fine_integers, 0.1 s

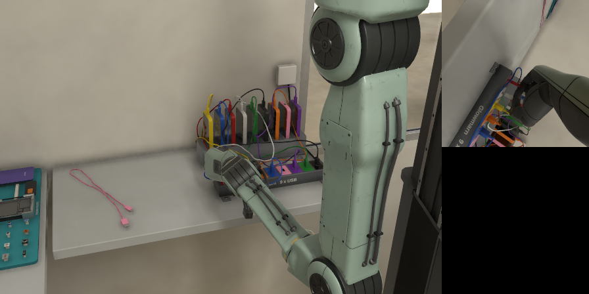R 217 -520 925, -48 -83 -29, 88 -46 -13, 0, tips 22 50 129, 25 63 131, 8 54 75, -14 52 67. Camera 285 672 1612, -2 -88 -47, -100 2 -1
21654,-51972,92468,18049,12122,-14529,0,2225,5001,12941,2494,6328,13132,824,5420,7534,-1353,5236,6684

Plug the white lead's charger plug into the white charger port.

21472,-51769,91581,18080,12249,-14575,0,2819,7959,10652,3194,3522,10842,824,5404,7481,-1355,5235,6609
